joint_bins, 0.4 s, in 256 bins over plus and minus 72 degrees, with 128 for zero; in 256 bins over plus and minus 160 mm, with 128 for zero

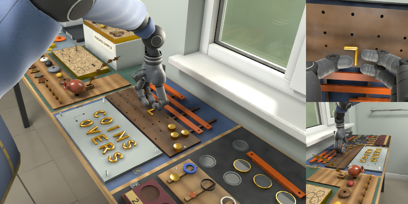R joints 136 -3 -118 97 -53 42 70, 659 215 19, 0 -1 -100, -54 84 -1, 14, tips 0 -19 158, 15 18 160, -15 18 160. Torso joints 337. Base. Camera 596 -680 623, 6 83 -55, 100 -6 2

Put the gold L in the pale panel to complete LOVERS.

128 128 128 128 128 127 128 23 128 128 128 128 128 128 128 128 128 128 128 128 128
